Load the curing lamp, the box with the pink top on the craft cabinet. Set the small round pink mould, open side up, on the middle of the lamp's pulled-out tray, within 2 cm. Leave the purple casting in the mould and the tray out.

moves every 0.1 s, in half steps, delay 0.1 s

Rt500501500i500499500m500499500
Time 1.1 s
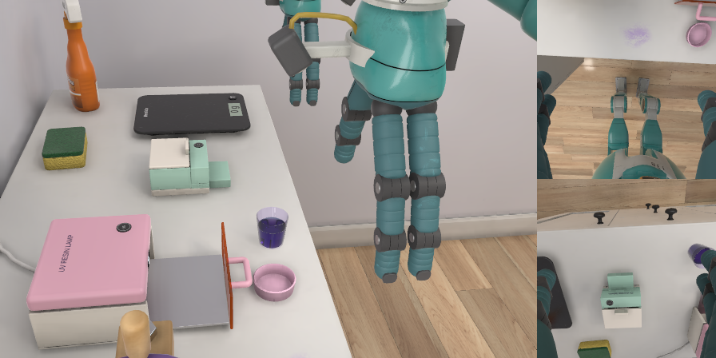C533 R511571432500600500513500401126t500425646i512574647m488574647e564526483 L520555330500600500486500599126t500575645i512426647m488426647e561517271

R498500493500498500500t500509500i500491500m500491500
R498502482500494500500t500512500i500488500m500488500
R496502462500490500500t500511500i500489500m500489500
R495504442500488500500t500508499i500490499m500490499
R491508424500488500500t500507500i500489500m500489500
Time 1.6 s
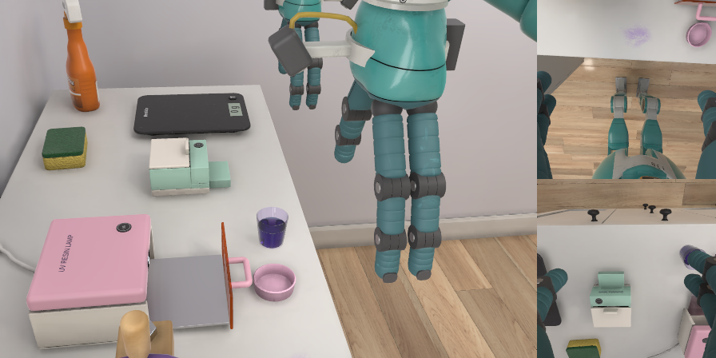C533 R510571426500600500518500402107t500437646i512561647m488561647e561526481 L520555330500600500487500599126t500575645i512426647m488426647e561517271

R489510408500486500500t500506500i500489500m500489500
R489514401500486500500t500506500i500488500m500488500
R489520401500486500500t500507500i500490500m500490500
R489526403498484499500t500508500i500496500m500496500e453506434
R490532406498484499500t500508500i500497500m500497500e458504432
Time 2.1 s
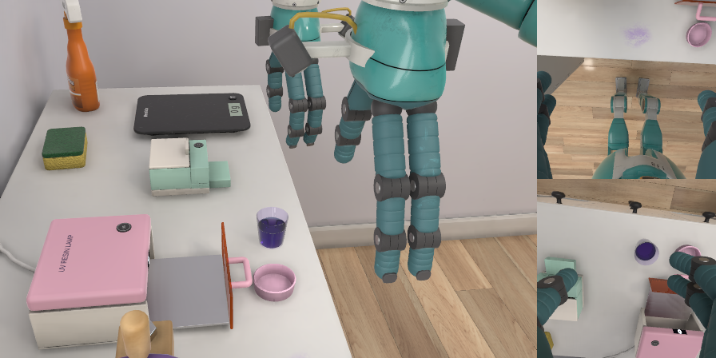C533 R507575401500600501531501405081t500447646i512545647m488545647e546528465 L520555330500600500487500599126t500575645i512426647m488426647e561517271

R491542408499484502500t500499500i500499500m500499500e462512433
R491550413499484502500t500506500i500491499m500491499e462526433
R493558424498486499500t500502500i500499500m500499500e469530438
R493568435498488499500t500505500
R496574451499490502500
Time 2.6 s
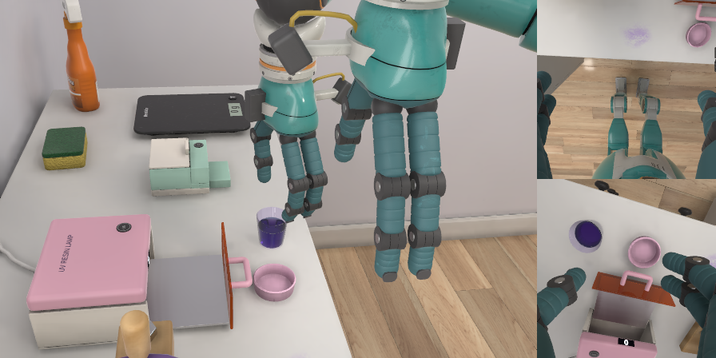C533 R505588377501600500545500410069t500454646i512540647m488540647e536532447 L520555330500600500486500599126t500575645i512426647m488426647e561517271

R497568469499490502500
R498558482
R499548491
R500538496
R499524497500498500500
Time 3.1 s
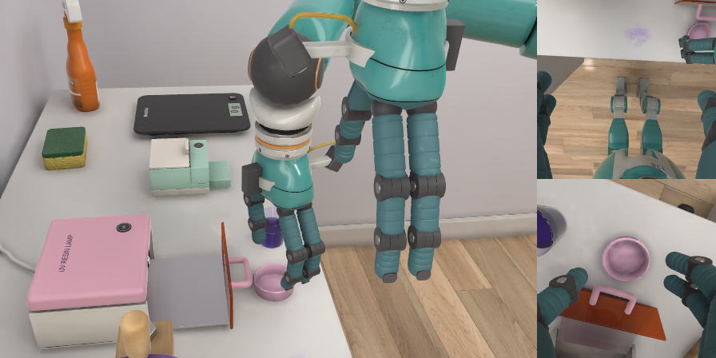C533 R504605371500600500549500413070t500456646i512543647m488543647e533541439 L520555330500600500487500599126t500575645i512426647m488426647e561517271

R500512500
R500504500
hold
R500500500
hold
R499504502
R499510504i500499500m500499500
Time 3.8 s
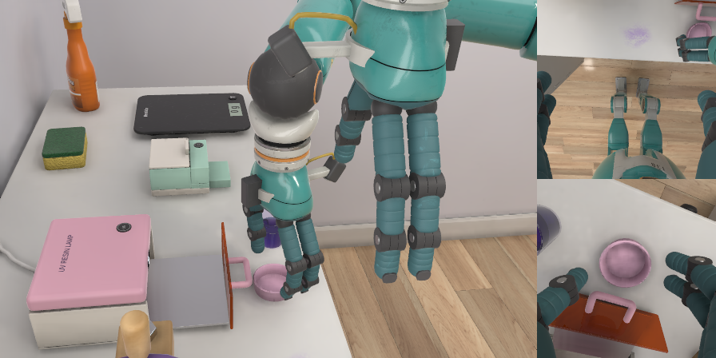C533 R504607370500600500550500413070t500456646i512543647m488543647e532543439 L520555330500600500487500599126t500575645i512426647m488426647e561517271

R499518504t500504500i500496500m500496500
R499522502
R500518500t500500499i500499500m500499500
R501514498500502500500t500503500i500497500m500497500
Rt500500499i500499500m500499500
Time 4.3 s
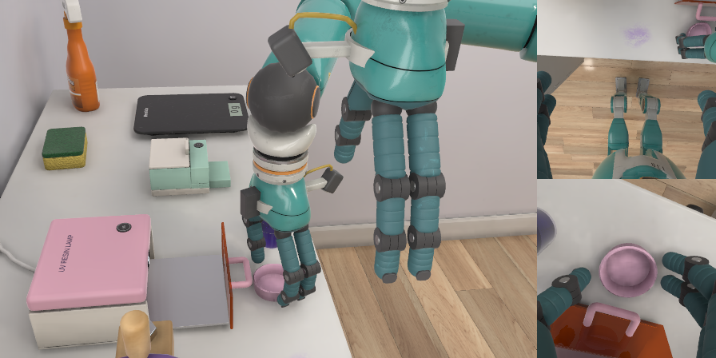C533 R504612371500600500550500413065t500458646i512540647m488540647e532545439 L520555330500600500487500599126t500575645i512426647m488426647e561517271

Rt500504500i500497500m500497500
R500500500t500501500i500499500m500499500
Rt500504500i500497500m500497500
Rt500504500i500496500m500496500
Rt500511500i500489500m500489500
Rt500503500i500497500m500497500
Rt500503500i500497500m500497500
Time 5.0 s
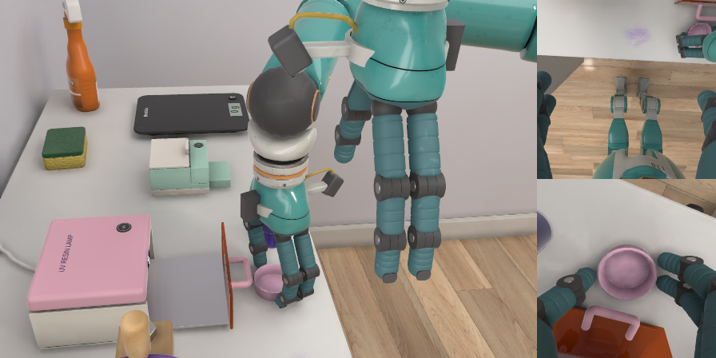C533 R504613371500600500549500413052t500465645i512534647m488534647e532546439 L520555330500600500487500599126t500575645i512426647m488426647e561517271

Rt500502499i500498499m500498499
Rt500505499i500496499m500496499
hold
R504494501
R510486502
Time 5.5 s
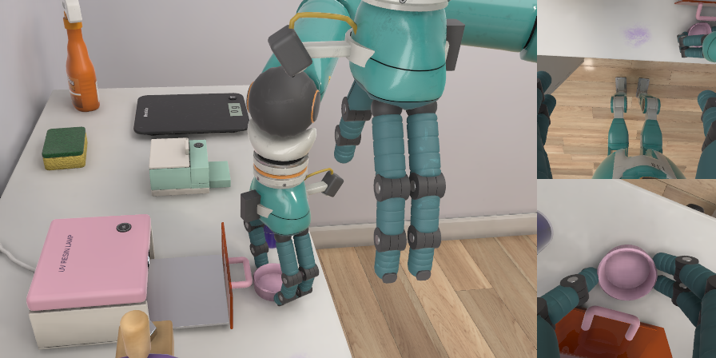C533 R504613371500600500549500413048t500467645i512531647m488532647e532546439 L520555330500600500487500599126t500575645i512426647m488426647e561517271

R508470501
R504452501
R500444500
R500450500
R500468500
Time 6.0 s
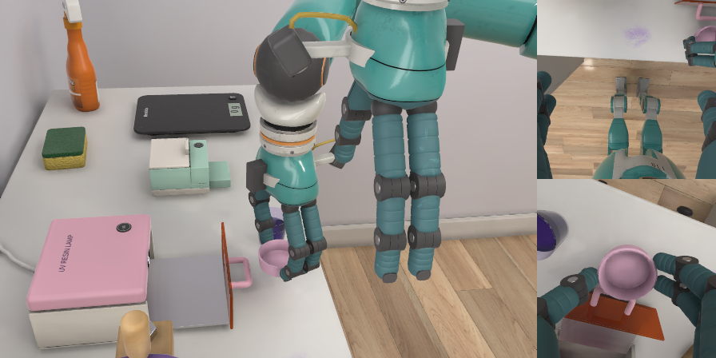C533 R506602371500600500549500413048t500467645i512531647m488532647e533541440 L520555330500600500487500599126t500575645i512426647m488426647e561517271

hold
R500498500
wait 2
R498494499500502500500
R496484499500506500500
R484472498500514500500
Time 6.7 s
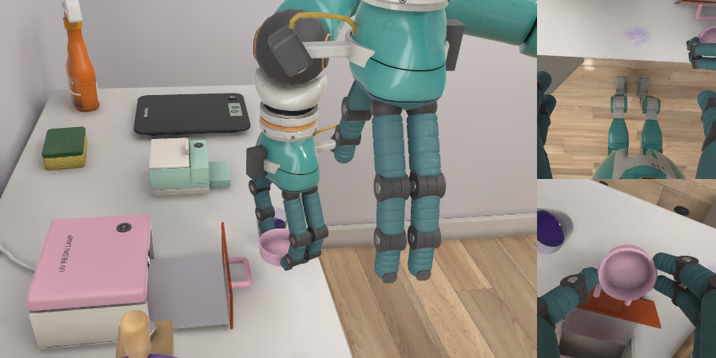C533 R505598371500600500549500413048t500467645i512531647m488532647e533539440 L520555330500600500487500599126t500575645i512426647m488426647e561517271

R461466495500522500500
R435474490499524502500
R415488488499526502500
R404506486500522500500
R406524487500518500500
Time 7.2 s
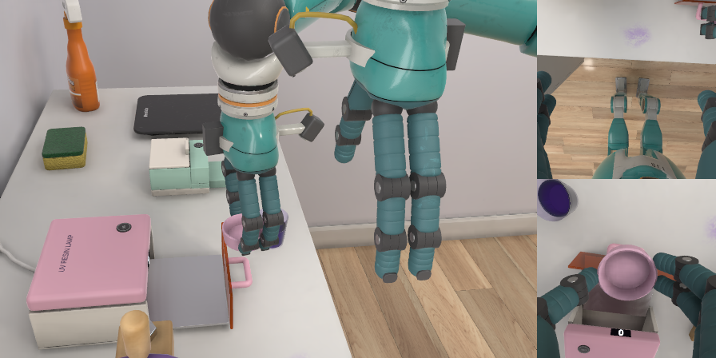C533 R492592369500600500531500405048t500467645i512531647m488532647e532537432 L520555330500600500487500599126t500575645i512426647m488426647e561517271

R431546490501512503500
R465566497
R487568499
R497556501
R500538500
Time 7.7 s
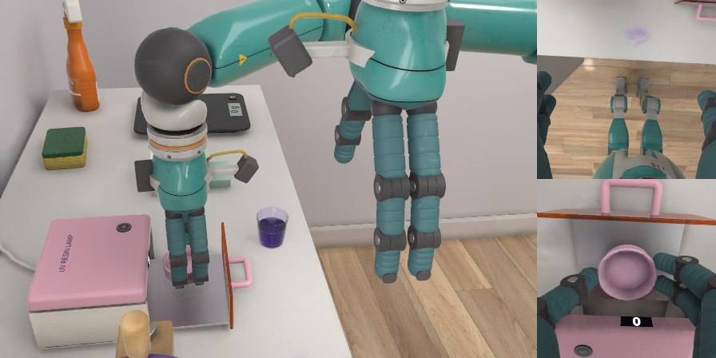C533 R477604367500600500522500403048t500467645i512531647m488532647e530545419 L520555330500600500487500599126t500575645i512426647m488426647e561517271

R500524500
R500512500
hold
hold
Rt500503500i500498500m500498500
R500498500t500501500i500499500m500499500
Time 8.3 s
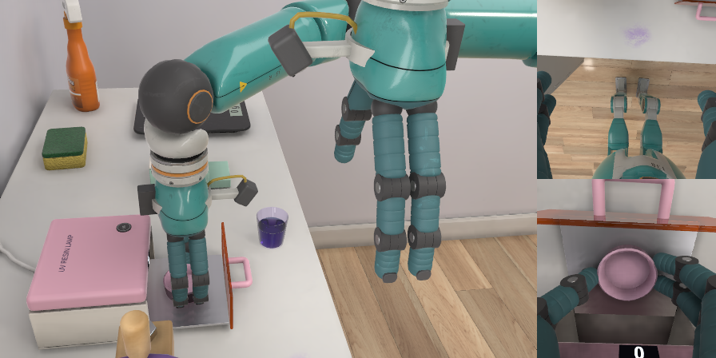C533 R477610367499600500522500403047t500467645i512531646m488532647e530548420 L520555330500600500487500599126t500575645i512426647m488426647e561517271

R500496500t500499500i500501500m500501500
R500494500t500498500i500502500m500502500
R500486500t500496500i500504500m500504500
R500476500t500495500i500506500m500505500
R500456500t500488500i500513500m500513500
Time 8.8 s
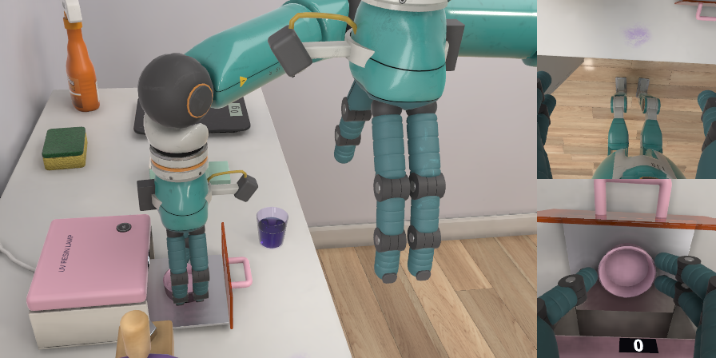C533 R477608367499600500522500403053t500464645i512534647m488535647e530547420 L520555330500600500487500599126t500575645i512426647m488426647e561517271

R500436500t500488500i500513500m500513500
R506418500i500510500
R514410501
R521418502
R525434503
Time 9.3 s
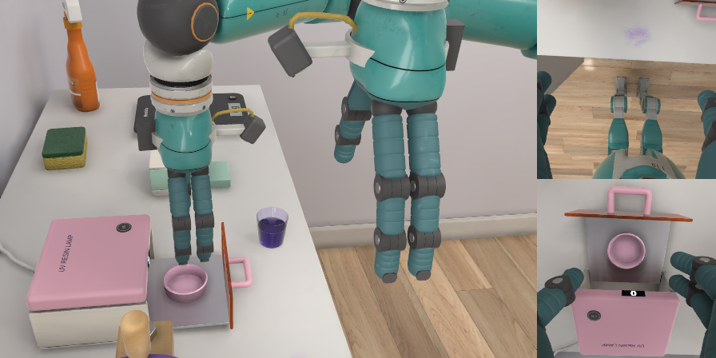C533 R479588367499600500522500403079t500451645i512547647m488548647e531537421 L520555330500600500487500599126t500575645i512426647m488426647e561517271

R520456504
R514472503
R508488501
hold
hold
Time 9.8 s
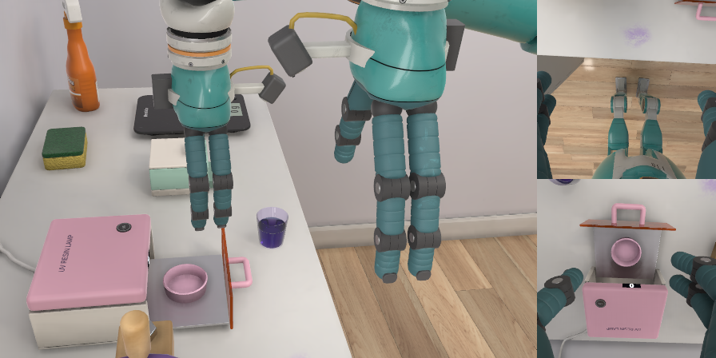C533 R483579368499600500522500403079t500451645i512547647m488548647e532532424 L520555330500600500487500599126t500575645i512426647m488426647e561517271

hold
hold
hold
hold
hold
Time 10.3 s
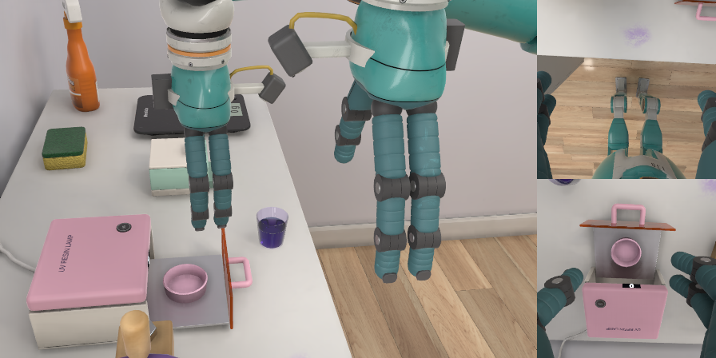C533 R483579368499600500522500403079t500451645i512547647m488548647e532532424 L520555330500600500487500599126t500575645i512426647m488426647e561517271

hold
hold
hold
hold
hold
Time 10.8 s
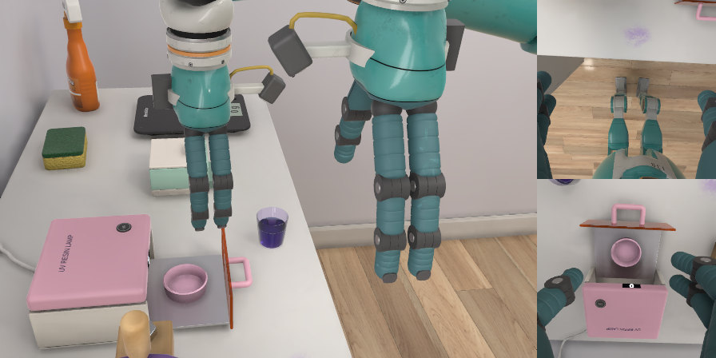C533 R483579368499600500522500403079t500451645i512547647m488548647e532532424 L520555330500600500487500599126t500575645i512426647m488426647e561517271

done
